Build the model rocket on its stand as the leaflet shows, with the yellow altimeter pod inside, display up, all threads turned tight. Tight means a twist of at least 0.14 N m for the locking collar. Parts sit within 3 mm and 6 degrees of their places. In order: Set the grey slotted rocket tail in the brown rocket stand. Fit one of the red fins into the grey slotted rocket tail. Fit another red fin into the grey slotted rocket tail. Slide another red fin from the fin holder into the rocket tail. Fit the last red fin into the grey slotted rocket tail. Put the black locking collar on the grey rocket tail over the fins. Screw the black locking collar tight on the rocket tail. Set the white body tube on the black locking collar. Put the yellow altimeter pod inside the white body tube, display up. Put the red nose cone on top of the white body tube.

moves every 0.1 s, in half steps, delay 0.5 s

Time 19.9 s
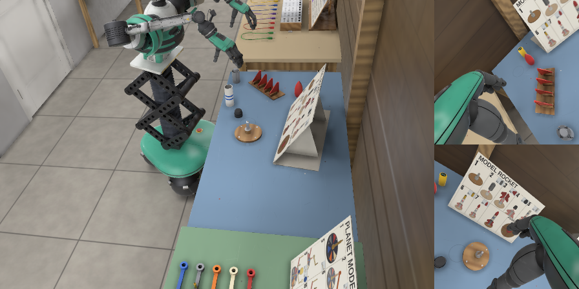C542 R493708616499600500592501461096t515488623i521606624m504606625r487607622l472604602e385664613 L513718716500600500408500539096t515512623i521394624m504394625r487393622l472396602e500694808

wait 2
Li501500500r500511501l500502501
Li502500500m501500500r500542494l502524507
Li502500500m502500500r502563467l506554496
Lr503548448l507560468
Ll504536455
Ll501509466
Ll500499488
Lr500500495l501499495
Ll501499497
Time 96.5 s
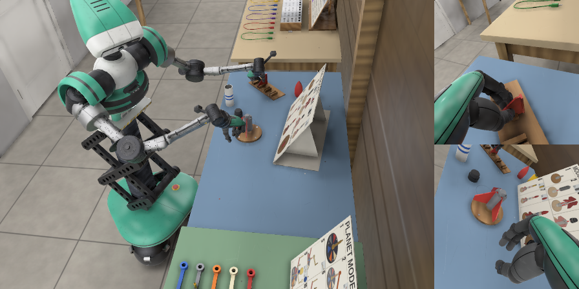C542 R491762555500600500562500578023t515528624i524566626m506566626r490540566l478539559e399731514 L534786694535591522553500415000t515459624i524446625m506445625r490458556l478458551e448754676

L500494500e501506443
L500474500e505500464
L500448500e511492486
L499434502e515488484
L499432502e519486469
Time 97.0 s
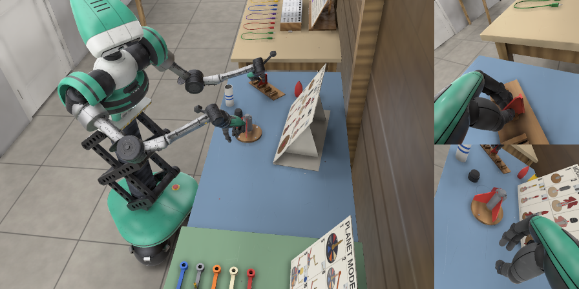C542 R491762555500600500562500578023t515528624i524566626m506566626r490540566l478539559e399731514 L534786694535591522553500415000t515459624i524446625m506445625r490458556l478458551e448759660

L498432499e521482460
L498432499e523478460
L500432500e524474466
L500432500
L500432500
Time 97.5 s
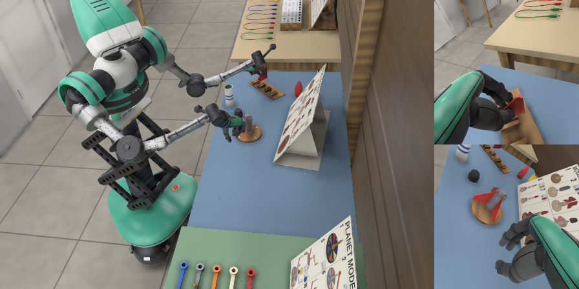C542 R491762555500600500562500578023t515528624i524566626m506566626r490540566l478539559e399731514 L534773694536591522553500415000t515459624i524446625m506446625r490458556l478458551e451757652

L499432502e525470481
L499432502e526468477
L498432499t500491497r500499500e526466480
L500432500e526462480
L500432500
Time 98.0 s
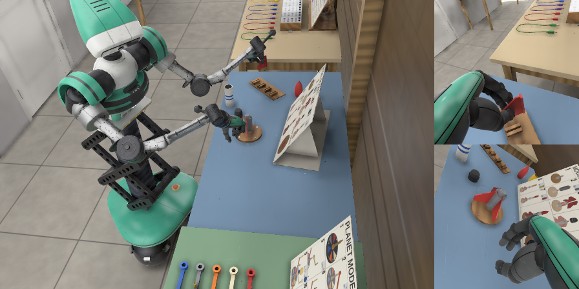C542 R491762554500600500562500578023t515528624i524566626m506566626r490540566l478539559e399731514 L534755694536591522553500415000t515459624i524446625m506446625r490458556l478458551e457751645

L499432502
L499432502e525456484
L500432500e523452480
L498432499e522450482
L499436502500498500500e519452485
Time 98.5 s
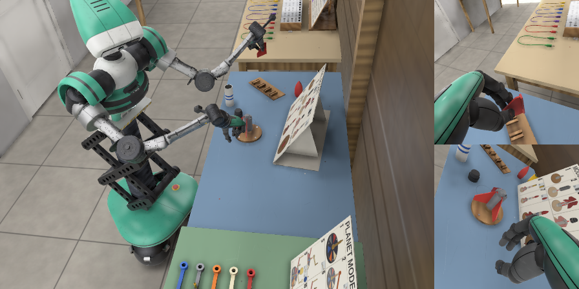C542 R491762554500600500562500578023t515528624i524566626m506566626r490540566l478539559e399731514 L534736693536591522553500415000t515459624i524446625m506446625r490457556l478458551e464741640

L499446502e516458489
L499466502
hold
hold
L500500500
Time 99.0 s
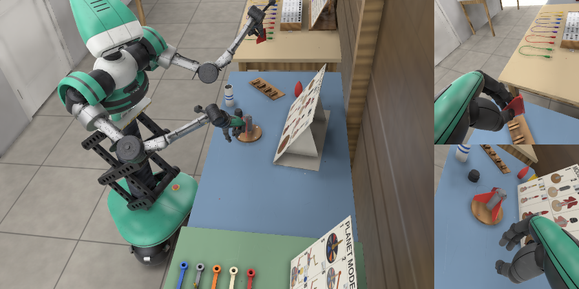C542 R491762554500600500562500578023t515528624i524566626m506566626r490540566l478539559e399731514 L534718694535591522553500415000t515459624i524446625m506446625r490457556l478458551e470728636

hold
B501505500
B502515500
R502500504 B503526500
B504536500
B505544500
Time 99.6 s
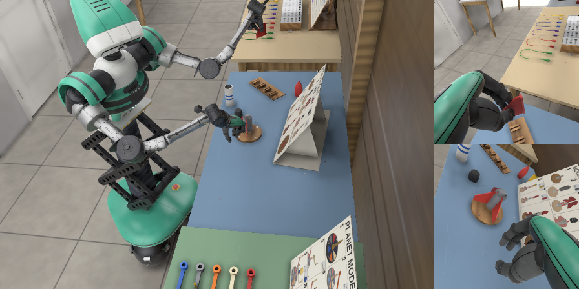C542 R491762555500600500562500578023t515528624i524566626m506566626r490540566l478539559e399731514 L534714694535591522553500415000t515459624i524446625m506446625r490457556l478458551e471725636

B505551500
B506556500
B507559500
B507560500
B506560500
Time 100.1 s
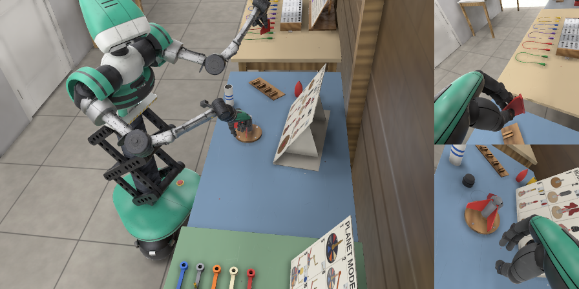C542 R500762567500600500562500578023t515528624i524566626m506566626r490540566l478539559e409731526 L544714706535591523553500415000t515459624i524446625m506446625r490457556l478458551e481725648

B506558500
B506553500
B505546500
B504538500
B503529500
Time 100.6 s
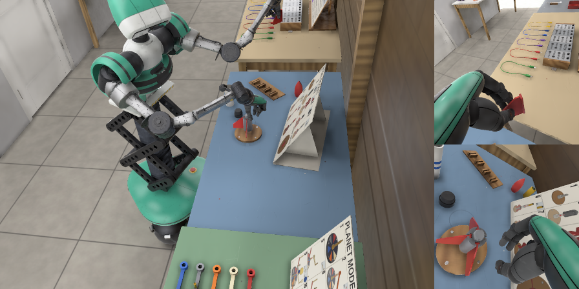C542 R519762593500600500562500578023t515528624i524566626m506566626r490540566l478539559e428731552 L563714732535591522553500415000t515459624i524446625m506446625r490457556l478458551e500725674

B502518500
hold
L495494494501500498500
hold
hold
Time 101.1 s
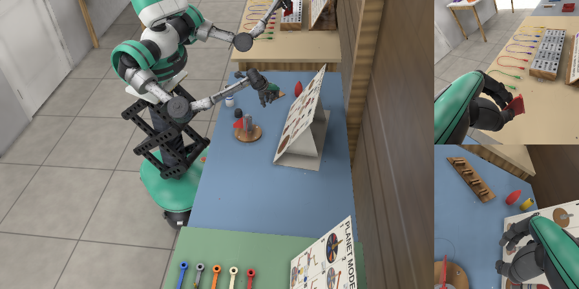C542 R533762612500600500562500578023t515528624i524566626m506566626r490540566l478539559e442731570 L577714751535591522553500415000t515459624i524446625m506446625r490457556l478458551e514725692

hold
R487500475500504500500 L490506480500514500500
R471500442500508500500 L478508453500528500500
R460498418500510500500 L473508436500534500500
R454498409500512500500 L473508436500536500500
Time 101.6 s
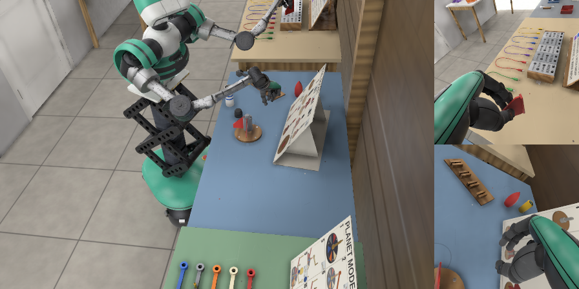C542 R534762612500600500562500578023t515528624i524566626m506566626r490540566l478539559e443731572 L578713751536591523553500415000t514459624i524446625m506446625r490457556l478458551e515725694

R454500406500514500500 L474512439500538500500
R454502409500514500500 L474514442500536500500
R454500409500512500500 L474512442502536501500e463536476
R454498406502512501500 L474510439502536501500e467542500
R452498405500514503500 L474512439500536500500e473546519
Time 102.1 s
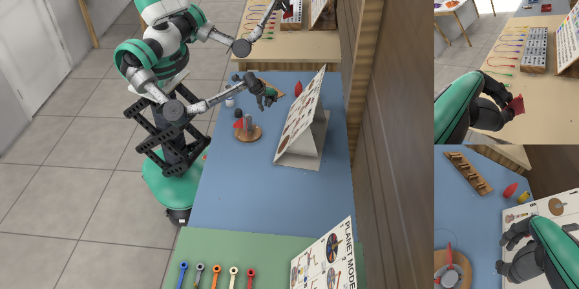C542 R526762597500600500568500574023t515528624i524566626m506566626r490540566l478539559e433733563 L573716740540591513532500405000t514459624i524446625m506445625r490457556l478458551e508734686

R454500409499512502500 L475514440500538500500e475542516
R463500423500510500500 L475512440499538502500e474534508
R471500440500508500500 L477512439499536502500e474528508
R483500467 L475512440500536500500e472526506
R496500489499502502500 L475512440500538500500e471524498
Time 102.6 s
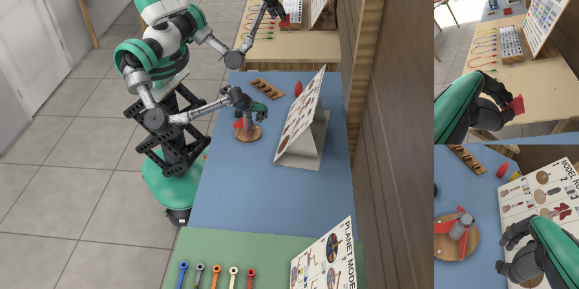C542 R514762571500600500577500564023t515528624i524566626m506566626r490540566l478539559e416732554 L566720723543590500498501400000t514459624i524446625m506445625r490457556l478458551e499745683

L475512440499538502500e470518490
L478512440499536502500e470516487
R499500502 L477512439500536500500e470516487
L475512440500538500500t500492498i499504499m500506497e470516490
L475512440499538502500e472514491
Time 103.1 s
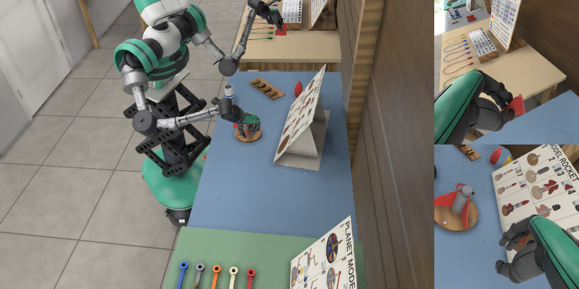C542 R507762558500600500580500560023t515528624i524566626m506566626r490540566l478539559e409731551 L559723706540591485463501407000t514459624i524446625m506445625r490457556l478458551e491754684

L478512440499536502500e472512494
L478512440500536500500e472514496
L477512442498536499500e476514499
L477512444500538500500e479512501
L479512446500538500500e484510505
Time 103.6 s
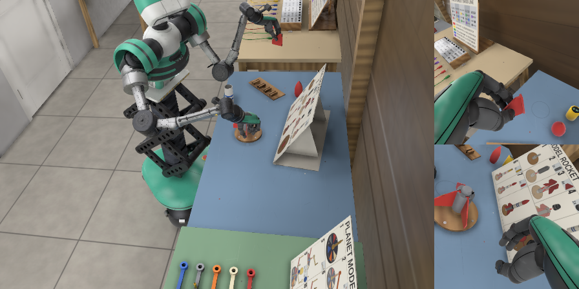C542 R507762558500600500580500559023t515528624i524566626m506566626r490540566l478539559e409731551 L552726689532591472434500425000t514460624i524446625m506446625r490457556l478458551e483758681

L480512447499538502500e489510511
L482512448499536502500e492512517
L484510449498536499500e497510520
L482512451500536500500e500512523
L483512454500538500500e503510525
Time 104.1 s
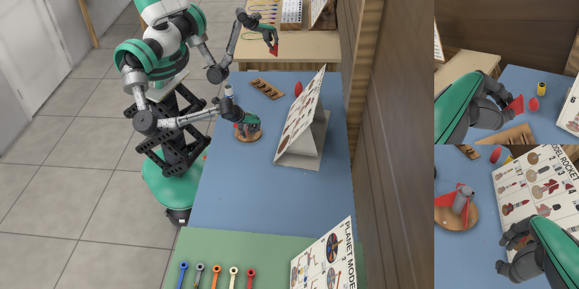C542 R507762558500600500580500559023t515528624i524566626m506566626r490540566l478539559e409731551 L546730672521591463412501452000t514460624i524446625m506446624r490457556l478458551e476761681

L485512453500538500500e505506526
L485512453499536502500e506506528
L486512456499536502500e509504527
L486512456498536499500e512504527
L486512456498538499500e515502527
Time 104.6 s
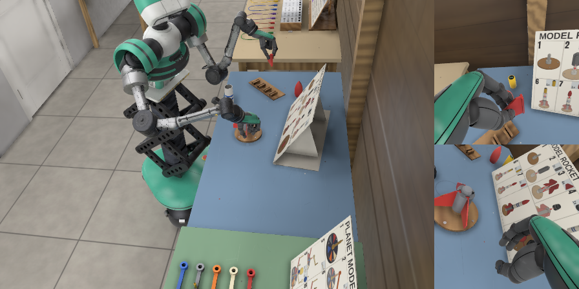C542 R507762558500600500580500559023t515528624i524566626m506566626r490540566l478539559e409731551 L540733658507591459401500485000t514460624i524446625m506446624r490457556l478458551e476764687

L487514457499538502500e518498526
L489512459499536502500e520494526
L489512459500536500500e520494526
L489510459498536499500e523492526
L489510459498536499500e524490524
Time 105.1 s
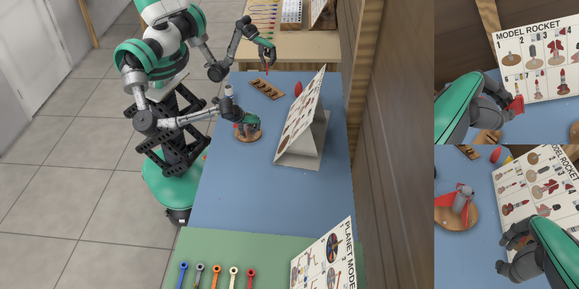C542 R507762558500600500580500559023t515528624i524566626m506566626r490540566l478539559e409731551 L536737646492591459402500519000t514460624i524446625m506446624r490457556l478458551e478765694

L489512461500536500500e528488522
L489512461499536502500e530484520
L491512460499536502500e529482518
L491512460500536500500e529480512
L491512463498536499500e524484498
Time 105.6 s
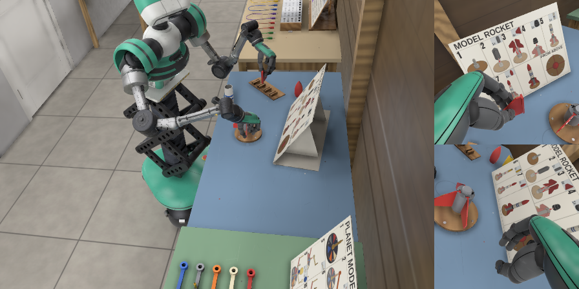C542 R507762558500600500580500559023t515528624i524566626m506566626r490540566l478539559e409731551 L532740634478591464414500552000t514460624i524446625m506446624r490457556l478458551e484763701

L491510463498536499500
L491512460500536500500
L489512461500536500500t501491497m499504498
L488512460499536502500e519478482
L488510460499536502500e527472488
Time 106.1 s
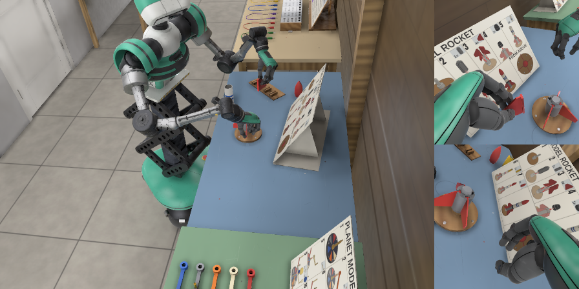C542 R507762558500600500580500559023t515528624i524566626m506566626r490540566l478539559e409731551 L528744624467591474437500578000t514460624i524446625m506446624r490457556l478458551e492758704

L489510461498536499500e525472481
L489512461498536499500e523470477
L488512460500536500500e526464477
L488512460500536500500e527462475
L487512462500536500500e523460470
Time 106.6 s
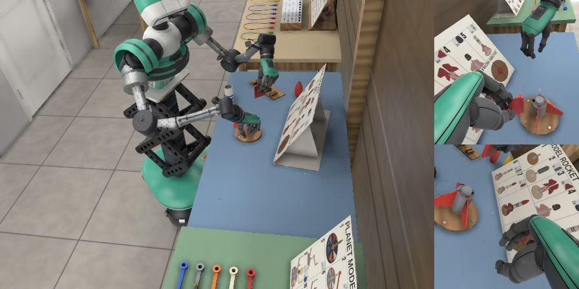C542 R507762558500600500580500559023t515528624i524566626m506566626r490540566l478539559e409731551 L524747613459590486468500595000t515460624i524446625m506446625r490457556l478458551e498753698

L488516460498534499500e519458466
L489522461498532499500e514460465
L490536474500524500500e509474479
L494544488500512500500e505490496
L501530496e504500505
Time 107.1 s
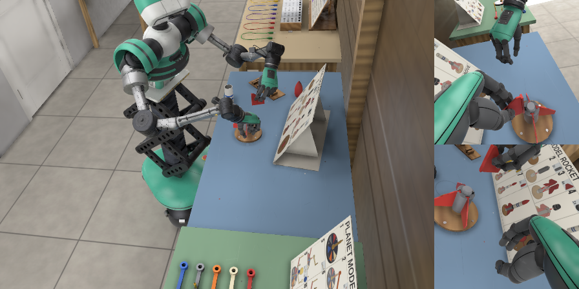C542 R507762558500600500580500559023t515528624i524566626m506566626r490540566l478539559e409731551 L521751603457590502502499600000t515460624i524446625m506446625r490457556l478458551e505743691

Le500502503
hold
hold
hold
hold
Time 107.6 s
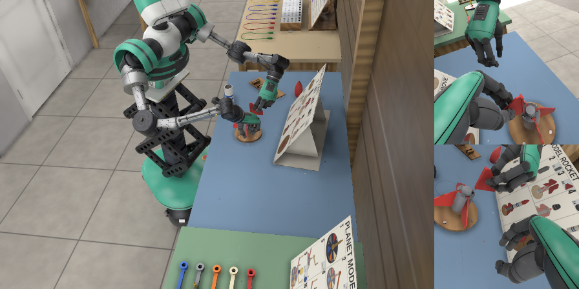C542 R507762558500600500580500559023t515528624i524566626m506566626r490540566l478539559e409731551 L519760597458590509521499598000t515460624i524446625m506446625r490457556l478458551e507737686

L500504503498500503500
L499510504496500505500
L499510504496500505500
L499508502
hold
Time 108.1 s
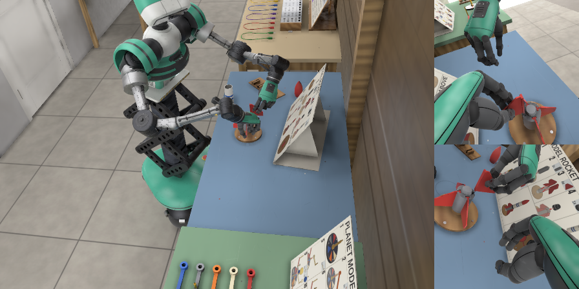C542 R507762558500600500580500559023t515528624i524566626m506566626r490540566l478539559e409731551 L519760597459591509520500598000t515460624i524446625m506446625r490457556l478458551e507737686

hold
hold
L497500500502500501500
L497502500503498500500
hold
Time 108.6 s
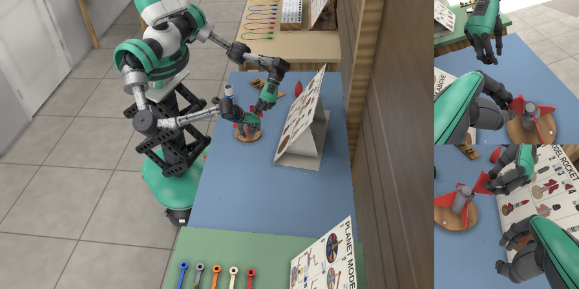C542 R507762558500600500580500559023t515528624i524566626m506566626r490540566l478539559e409731551 L519762598456589507520503598000t515460624i524446625m506446625r490457556l478458551e506739687

hold
L500502500t500492497i499505498m500504498
L500504500
L500506500
L500506500
hold
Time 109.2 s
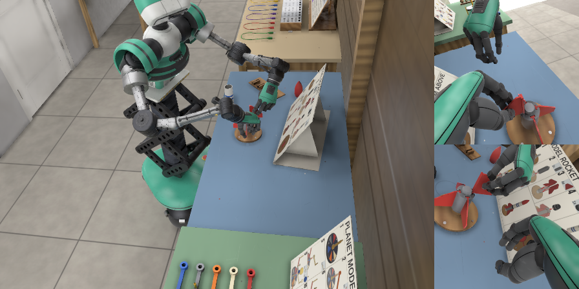C542 R507762558500600500580500559023t515528624i524566626m506566626r490540566l478539559e409731551 L518762598456589507519501598000t515460624i524446625m506446625r490457556l478458551e506739687

hold
hold
hold
L499498502
hold
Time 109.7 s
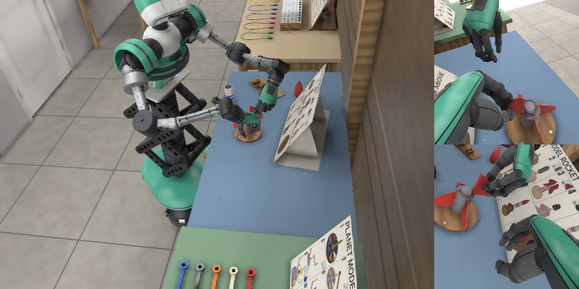C542 R507762558500600500580500559023t515528624i524566626m506566626r490540566l478539559e409731551 L519764598456589507519501598000t514460624i523446625m506446625r490457556l478458551e506739687

hold
L500498500
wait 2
L498508499500498500500
L498518499503496500500
L499528502
L499536502500498500500
L500542500
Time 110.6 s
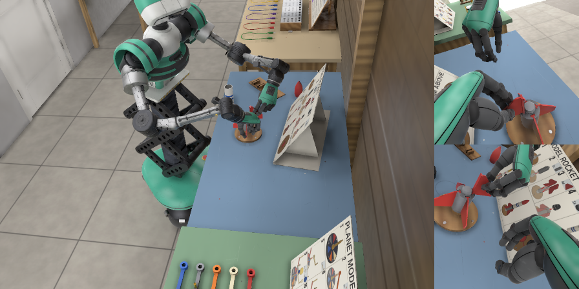C542 R507762558500600500580500559023t515528624i524566626m506566626r490540566l478539559e409731551 L519764598456589507519501598000t514460624i523446625m506446625r490457556l478458551e506739687

L500542500
L500540500
L500538500
L500522500
L499506502
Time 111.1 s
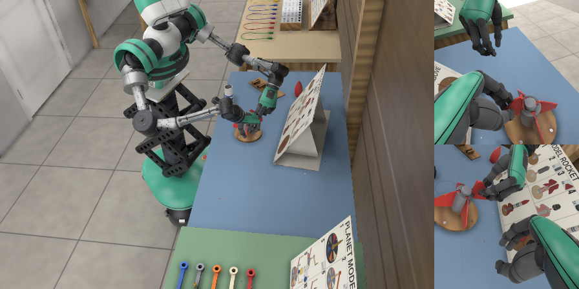C542 R507762558500600500580500559023t515528624i524566626m506566626r490540566l478539559e409731551 L518771598456589507517500599000t514460624i523446625m506446625r490457556l478458551e504742688

hold
hold
Lt500493498i500503499m500503499
L500500500t500498500i500501500m500501500
Lt500501500i500499500m500499500
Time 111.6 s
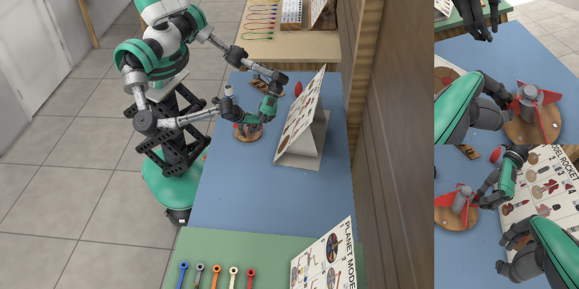C542 R507762558500600500580500559023t515528624i524566626m506566626r490540566l478539559e409731551 L518779597456589507517501599000t514460624i523446625m506446625r490457556l478458551e503744688

Lt500501500m500499500
Lt500502500i500498500m500498500
Lt500502500i500497500m500497500
Lt500505500i500495500m500495500r500501501l500501501
Lr500503503
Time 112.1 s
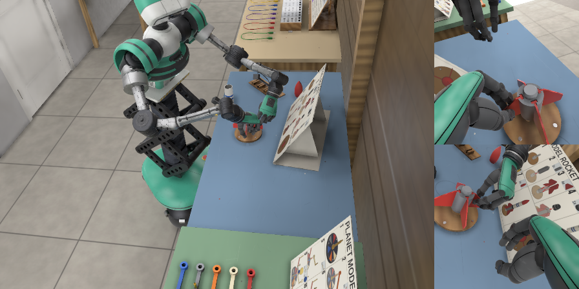C542 R507762558500600500580500559023t515528624i524566626m506566626r490540566l478539559e409731551 L518779598456589507517501599001t514461625i524445625m506445625r490457556l478458551e503744688

Lt501504500i500497500r500502506l501502505
Ll501501503
Lr500500503l501501505
Lr500500502l500501504
Lr500500502l500501504
Lr500500502
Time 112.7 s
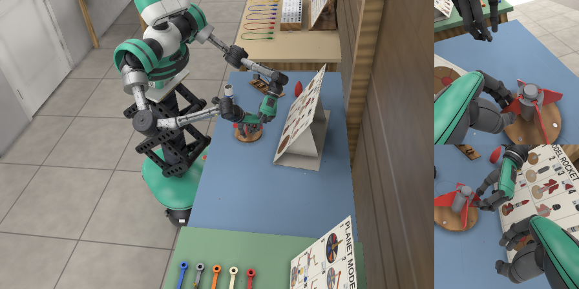C542 R507762558500600500580500559023t515528624i524566626m506566626r490540566l478539559e409731551 L518779598456589507517501599011t514466625i524440625m506439625r490460558l478459552e503744688

Lr500500502
Rt500498500i500502499m500502499 L500496500t500503500i500497500m500497500r500500502
Rt500492500i500508499m500508499 L500476500t500505500i500495500m500495500
Rt500487500i500513500m500513500 L499454502
Rt500485500i500515500m500515500 L499440502
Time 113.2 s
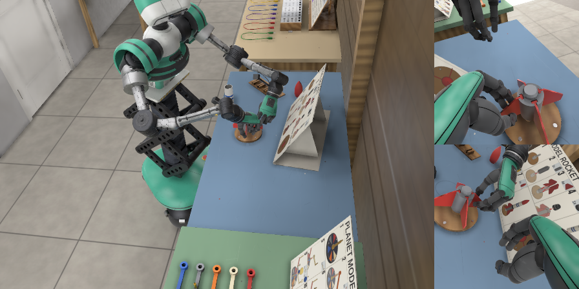C542 R507762558500600500580500559023t515528624i524566626m506566626r490540566l478539559e409731551 L518779598456589507517501599013t515468624i524439625m506439625r490460564l478461559e503744688

R499498504m500510500 L499440504
R495490529500494500500m500505500 L502450524499500494500
R492482559500488500500 L508464549499500489500
R490478585500484500500e503500500 L511484577498500486500
R489480600500480500500e508500503 L513500591497502485500e506516590
R488488607500480500500 L514506597498502483500e501514597
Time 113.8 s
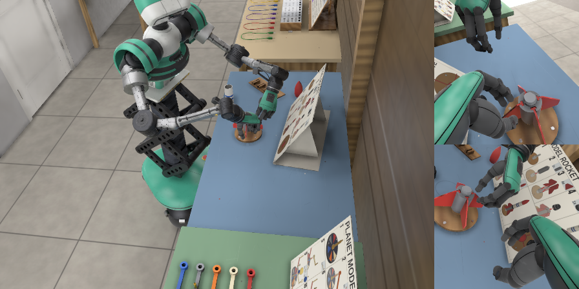C542 R507762558500600500580500559053t515513624i524581625m506581625r490540566l478539559e409731551 L518769598456590507517501599023t515472624i524434625m506434625r490460566l478461560e505741688

R488496607500480500500 L515506598497500480500
R488508604502480501500 L515508598497500480500
R488516604502478501500 L515506598498502483500
R487528601502480501500 L515506598498502483500
R490536598501482498500 L515506598497500480500
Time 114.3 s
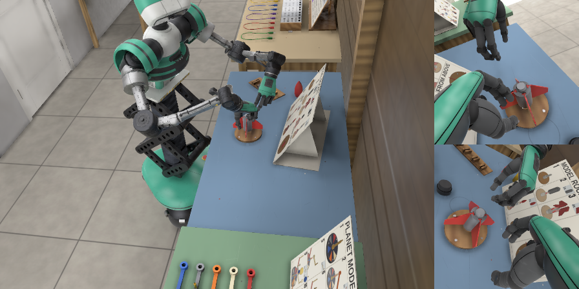C542 R505757578500600499572500570059t515510624i524584625m506584625r490540566l478539559e411732551 L522764615467594505517501599023t515472624i524434625m506434625r490460566l478461560e506745708

R489546595501482498500 L515508598497500480500
R487554591500482500500 L513506594498500483500
R490560585500482500500 L512506580498502486500
R492562579500484500500 L509504560499502489500
R493556568501486498500 L506502532
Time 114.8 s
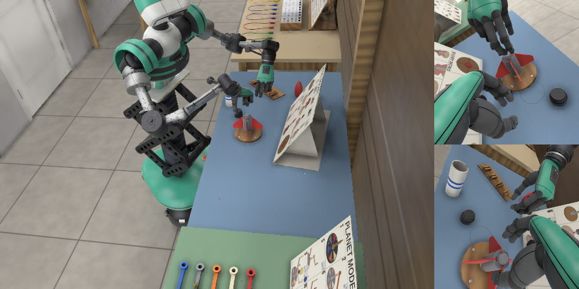C542 R502762606500600500557501582059t515510624i524584625m506584625r490540566l478539559e417738557 L527766642485599502517501599023t515472624i524434625m506434625r490460566l478461560e501745735

R492544552501490498500 L503500510501500498500
R496524528 L500500500
R498508509500498500500
hold
hold
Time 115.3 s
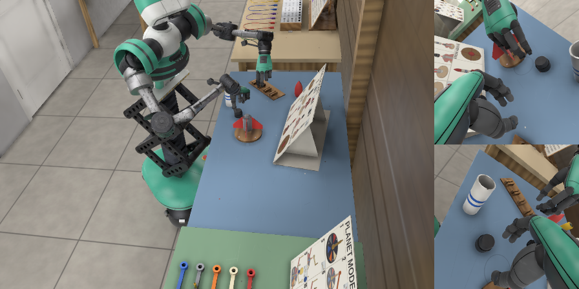C542 R499777630500600499543501590059t515510624i524584625m506584625r490540566l478539559e422746566 L530767663500600499517501598023t515472624i524434625m506434625r490460566l478461560e493738754

R500520503
R504542505
R502550504
R502544501
R500528500
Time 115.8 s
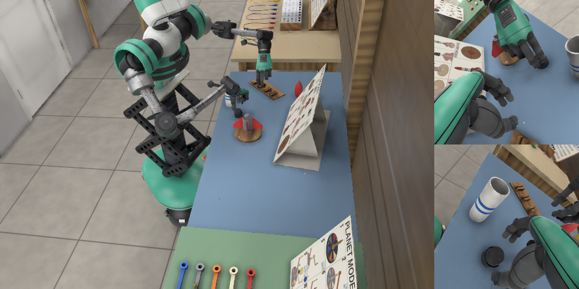C542 R498782635500600500540500592059t515510624i524584625m506584625r490540566l478539559e423747568 L530767663500600500517500598023t515472624i524434625m506434625r490460566l478461560e493738754

hold
hold
hold
Rt500504500i500497500m500497500
Rt500507500i500494500m500495500
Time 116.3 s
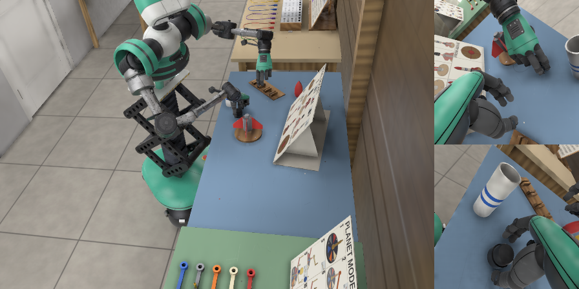C542 R499792636500600500540500592059t515510624i524584625m506584625r490540566l478539559e421751570 L530767663500600500517500598023t515472624i524434625m506434625r490460566l478461560e493738754

Rm500495500
Rt500504500i500495500m500495500
Rt500504500i500495500m500495500
Ri500495500m500495500
Rt500504500i500495500m500495500
Rt500504500i500496500m500495500
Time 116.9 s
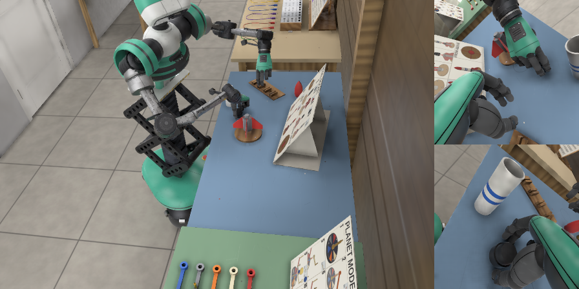C542 R499793636500600500540500592050t515515624i524580625m506580625r490540566l478539559e421751570 L530767663500600500517500598023t515472624i524434625m506434625r490460566l478461560e493738754

Rt500499500i500496500m500495500
Rt500503500i499499500m500499500
Rt501511498i499497499m500497499r500501498l500500498
Rt502519496i499495499m500495498r500500497l501500497
R500494500i499493498m500493497r500500497
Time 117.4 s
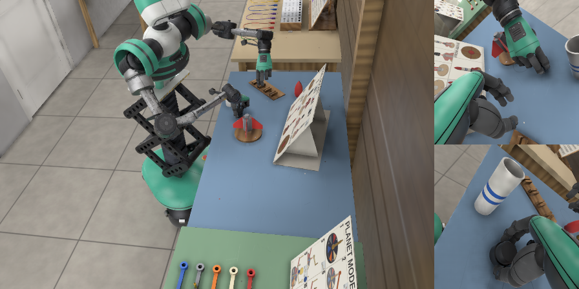C542 R499793636500600500540500592038t515519624i524572625m506573625r490540566l478539559e421751570 L530767663500600500517500598023t515472624i524434625m506434625r490460566l478461560e493738754

R500472497500498500500t501517496i499490498m499491497r500500497l501501497
R501448493500494500500r500500497
R506434479500482500500r500500497l500500498
R509432466500472500500r500500497l500500498
R510432457500464500500
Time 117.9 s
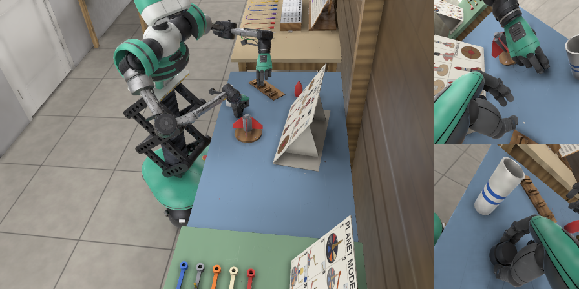C542 R499793636500600500540500592035t515522624i524572625m506572625r490540564l479539557e421750570 L530767663500600500517500598023t515472624i524434625m506434625r490460566l478461560e493738754

R511436456500462500500r500501498l500501498
R513436454499462502500
R513440454499462502500
R513448454499462502500r499501499l500501499
R513458454499462502500
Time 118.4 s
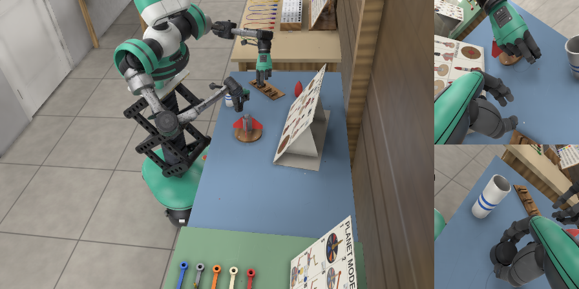C542 R500778631501600500525500597034t515522624i524571625m506571625r491540559l479540554e427743567 L530767663500600500517500598023t515472624i524434625m506434625r490460566l478461560e493738754

R513468457500462500500
R511474456500462500500t500517497r500501499
R511480456499462502500e531456506
R513484454499462502500e530444500
R513488454497462500500e527440501
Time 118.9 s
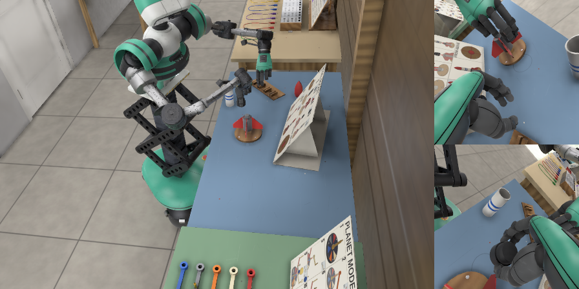C542 R504762618501600500489500599034t515522624i524571625m506571625r490541557l478541552e436733566 L530767663500600500517500598023t515472624i524434625m506434625r490460566l478461560e493738754

R512498459498464499500e525446504
R510518470500474500500e515466507
R505536484500486500500e508492506
R501528493
R500510497
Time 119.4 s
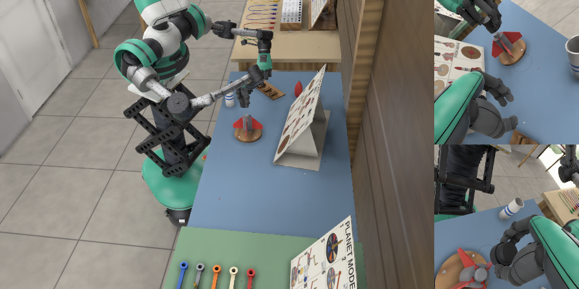C542 R507757606500600501455500589035t514521624i524570625m506571625r490542556l478542551e444721567 L530767663500600500517500598023t515472624i524434625m506434625r490460566l478461560e493738754

hold
hold
R497506500
R495514496
R497522498
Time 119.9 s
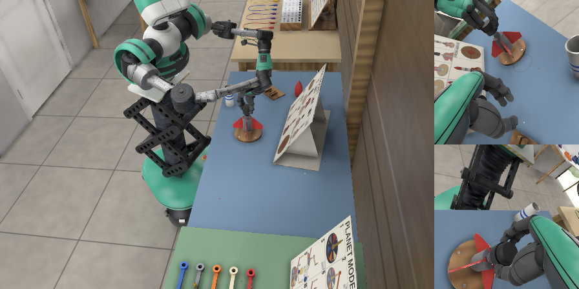C542 R509762600500600500441500581035t514521625i524570625m506571625r490542556l478542551e446717569 L530768663500600500517500598023t515472624i524434625m506434625r490460566l478461560e493738754

R498524499
R500516500
hold
hold
R500502500500526500500t502518496i499492499r500501499
